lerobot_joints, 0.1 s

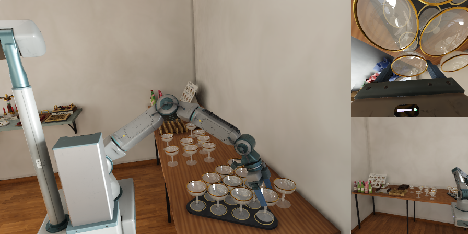R joints 77 56 -49 79 42 40 5, -160 -654 125, -29 -30 -91, 70 -71 0, 88. Torso joints 510. Base. Camera -855 -195 729, 94 -15 -31, -18 -98 -6
{"j1.pos": 77.1, "j2.pos": 55.7, "j3.pos": -48.6, "j4.pos": 79.2, "j5.pos": 41.5, "j6.pos": 39.8, "j7.pos": 4.6, "grip.pos": 80, "t1.pos": 509.7, "forward.pos": 0.0, "left.pos": 0.0, "turn_left.pos": 0.0}

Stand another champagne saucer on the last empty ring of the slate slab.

{"j1.pos": 77.5, "j2.pos": 56.5, "j3.pos": -47.8, "j4.pos": 79.5, "j5.pos": 42.1, "j6.pos": 38.6, "j7.pos": 4.3, "grip.pos": 73, "t1.pos": 509.8, "forward.pos": 0.0, "left.pos": 0.0, "turn_left.pos": 0.0}
